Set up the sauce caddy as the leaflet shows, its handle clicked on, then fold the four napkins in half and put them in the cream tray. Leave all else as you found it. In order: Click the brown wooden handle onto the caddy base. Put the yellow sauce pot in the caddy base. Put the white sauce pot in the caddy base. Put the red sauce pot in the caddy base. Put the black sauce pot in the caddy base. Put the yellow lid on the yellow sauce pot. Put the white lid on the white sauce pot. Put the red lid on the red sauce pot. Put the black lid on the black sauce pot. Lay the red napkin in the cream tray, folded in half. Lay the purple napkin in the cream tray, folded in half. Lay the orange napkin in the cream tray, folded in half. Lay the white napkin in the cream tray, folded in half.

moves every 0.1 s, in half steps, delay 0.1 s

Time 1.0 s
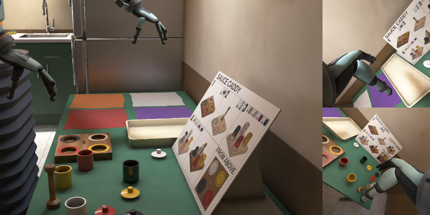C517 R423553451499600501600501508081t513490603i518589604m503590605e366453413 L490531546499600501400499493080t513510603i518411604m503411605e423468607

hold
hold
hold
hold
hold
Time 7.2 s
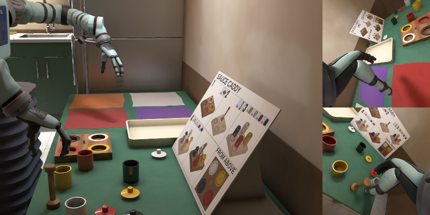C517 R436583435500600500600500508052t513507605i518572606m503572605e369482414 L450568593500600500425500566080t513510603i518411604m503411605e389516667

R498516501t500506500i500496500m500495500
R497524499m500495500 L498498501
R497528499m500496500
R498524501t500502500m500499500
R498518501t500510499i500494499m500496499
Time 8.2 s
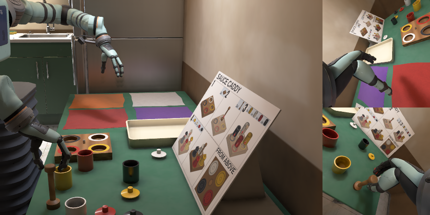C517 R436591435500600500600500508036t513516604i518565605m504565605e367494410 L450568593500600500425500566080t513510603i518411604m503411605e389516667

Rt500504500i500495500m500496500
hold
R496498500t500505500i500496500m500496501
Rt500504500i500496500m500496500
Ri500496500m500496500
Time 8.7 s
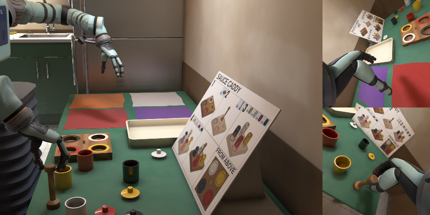C517 R436591435500600500600500508026t513521605i518559605m504560605e367494410 L450568593500600500425500566080t513510603i518411604m503411605e389516667

Rt500504500i500496500m500495500
Rt500504500i500496500m500495500
R498496501t500504500i500495500m500495500
Rt500506498i500496499m500498499
Rt502521492i499488495m500494497
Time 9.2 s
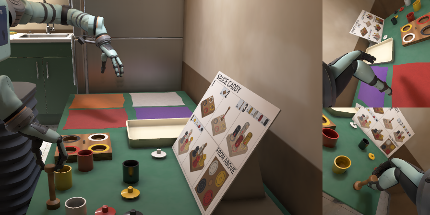C517 R436591435500600500600500508019t513523605i518554606m504555606e367494410 L450568593500600500425500566080t513510603i518411604m503411605e389516667

Rt504534484i499480491m500490495
Rt504536480i499477489m500487494
Rt504535481i499476489
Rm501486494
Rt504534482e507494501
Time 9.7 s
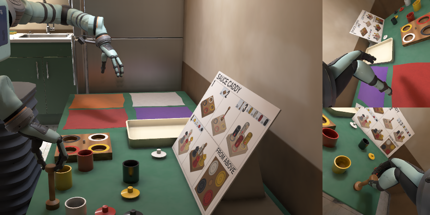C517 R436591435500600500600500508014t513527603i520552604m502555605e367494410 L450568593500600500425500566080t513510603i518411604m503411605e389516667

R496488502i497478490
R498478501
R496466500500498500500
R496452502t504528486i498482492m502487494
R498444505500498500500t503524490i498485494m502488495
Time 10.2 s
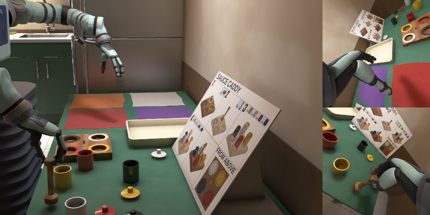C517 R436583435500600500600500509014t513527604i519552605m502555605e368485413 L450568593500600500425500566080t513510603i518411604m503411605e389516667

R499440512500496500500
R498444523500494500500
R498454537500492500500
R497470550500490500500t503527488i499484493
R497484563500490500500t503530485i500482492m501487494
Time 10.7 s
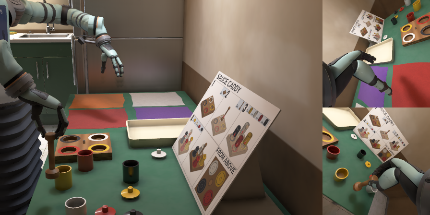C517 R436572445500600500599500516015t513526604i517552604m503555605e368474418 L450568593500600500425500566080t513510603i518411604m503411605e389516667

R498492574500490500500t504533483i500479491m501486494
R499496578502488499500t504534481i499479490m502485493
R499498578502488499500t504534482
R499496576500490500500m502485493
R496496575500490500500
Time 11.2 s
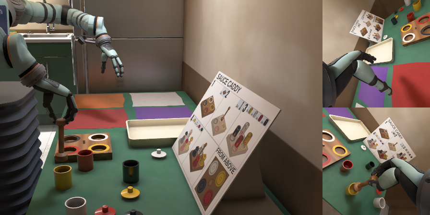C517 R436571466500600499597500525003t513533602i519543601m504555605e369493410 L450568593500600500425500566080t513510603i518411604m503411605e389516667

R497498577502488499500i496484492m500483492
R498498580502486499500t505521488i497488495m500492498
R499498582500488500500
R499498582500488500500t501490506i499508505m499503504
R498496580500488500500t501492506i499506505m499500503e562586537
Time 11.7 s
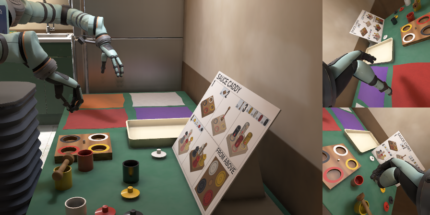C517 R437571489500600500593500537000t511541601i519543603m504547604e380524412 L451568593500600500425500566080t513510603i518411604m503411605e389516667

R499496563500490500500t501494505i499504503m500499502e550568536
R499496529i499498501m500496501
Ri500496500m500495500
Rt502509497i499494498m500497499
Rt503522490i499486493m500494496
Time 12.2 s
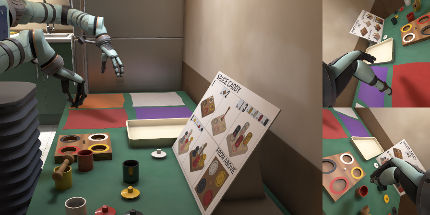C517 R437571495500600500592500540000t512536605i518544606m503543605e387533417 L450568593500600500425500566080t513510603i518411604m503411605e389516667

R499500494500502500500t503516493i499491495m500498497
R499504485500504500500t502497499i499505499m500509500
R497508470499508498500t501477502i499519502m500518501
R497512457499514498500t501472503i501521502m500514501
R497514448501516497500i501518501m500513500
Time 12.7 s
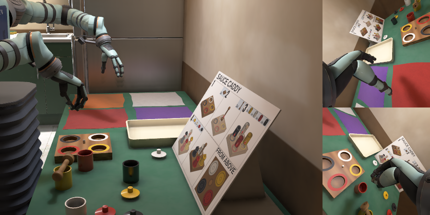C517 R437574487501600500595499533023t512522605i519558606m503558605e381530414 L450568593500600500425500566080t513510603i518411604m503411605e389516667

R498518439501518497500i499509500m501507500
R498520435501520497500
R499520436501520497500
R499520436499520498500
R499520436499520498500
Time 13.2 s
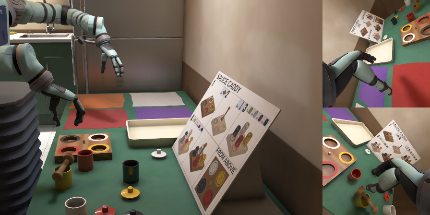C517 R437579471502600501599498516036t512515605i518563605m504564605e368521409 L450568593500600500425500566080t513510603i518411604m503411605e389516667

R498522439500520496500
R498522441500518496500
R497528448499516498500
R498536459499514498500
R498540472499510498500
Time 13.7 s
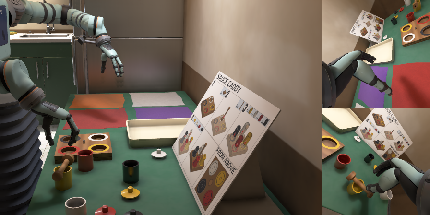C517 R437588456505600501600495500036t512515605i518563605m504564605e360520408 L450568593500600500425500566080t513510603i518411604m503411605e389516667

R498540486
R498534492
R499526498
R498514501500502500500
R496502502
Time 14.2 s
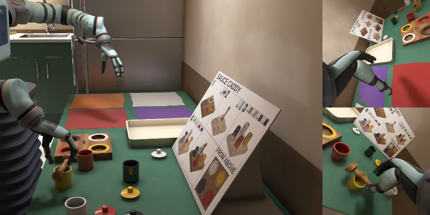C517 R437597454505600500600495498036t512515605i518563605m504564605e357528409 L450568593500600500425500566080t513510603i518411604m503411605e389516667

hold
hold
R500502500
R500510500
R498514501
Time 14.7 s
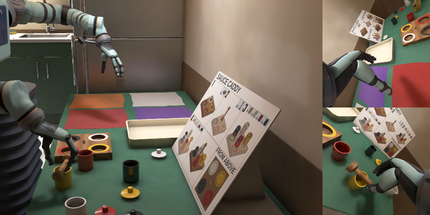C517 R437599454505600500600495497036t512515605i518563605m504564605e357530409 L450568593500600500425500566080t513510603i518411604m503411605e389516667

R498516501
R498514501
R498512501
hold
hold
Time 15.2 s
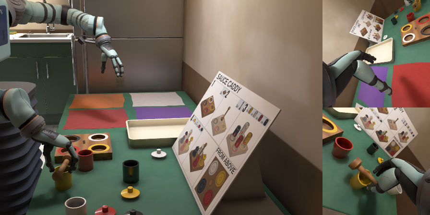C517 R437602454505600500600495497036t512515605i518563605m504564605e357534410 L450568593500600500425500566080t513510603i518411604m503411605e389516667

hold
Rt500508500i500495500m500495500
hold
Ri500495500
Rt500506500i500495500m500495500
Rt500505500i500495500m500495500
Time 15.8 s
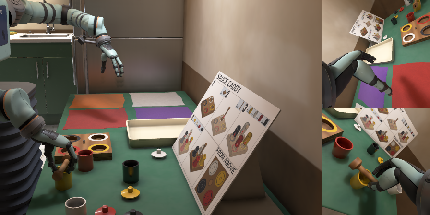C517 R437602454505600500600495497022t512523605i518557605m504558605e357534410 L450568593500600500425500566080t513510603i518411604m503411605e389516667

Rt501500500i500495500
Ri500495500m500495500
Ri500495500m499495500
Ri500495500
Ri500494500m500495500
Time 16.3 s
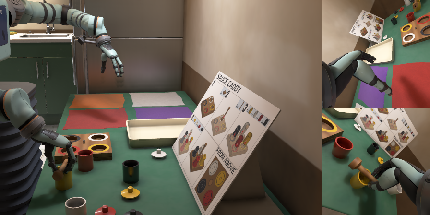C517 R437602454505600500600495497016t513522605i518550606m503551605e357533410 L450568593500600500425500566080t513510603i518411604m503411605e389516667

Ri500494500m500495500
Ri500494500m500495500
Ri500495500m500495500
Ri500499499m500495500
Rt500507498i499496498m500499499
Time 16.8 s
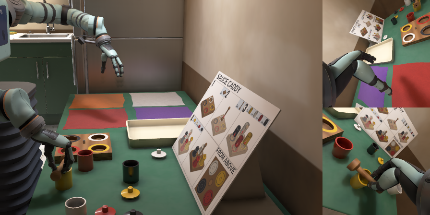C517 R437602454505600500600495497011t513520605i518544606m503544606e357533410 L450568593500600500425500566080t513510603i518411604m503411605e389516667

Rt501514497i499493497m500499499
Rt501519495i499492496m500499498
Rm500497498
hold
Rt503517495
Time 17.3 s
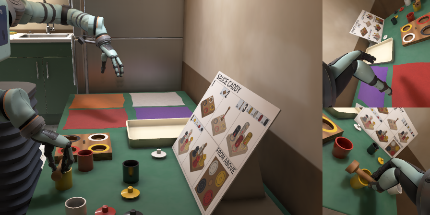C517 R437602454505600500600495497009t511522605i518542605m503545605e357534410 L450568593500600500425500566080t513510603i518411604m503411605e389516667

hold
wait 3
R498494501
R498492501
R498488501
R498484501
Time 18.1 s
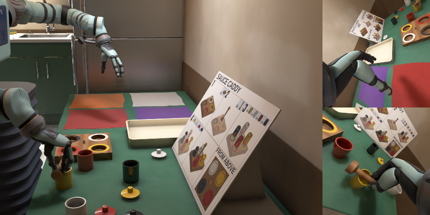C517 R437601454505600500600495497009t512522605i518542605m503545605e357533410 L450568593500600500425500566080t513510603i518411604m503411605e389516667

R497482499
R497480499
R498478501
R499478503
R498480501
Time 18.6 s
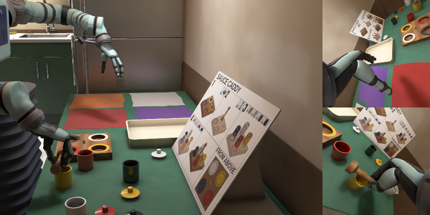C517 R437597454505600500600495497009t512522605i518542605m503545605e357528409 L450568593500600500425500566080t513510603i518411604m503411605e389516667

R497480499
R498480501t504517496
R498482501
R498484501
R498486501
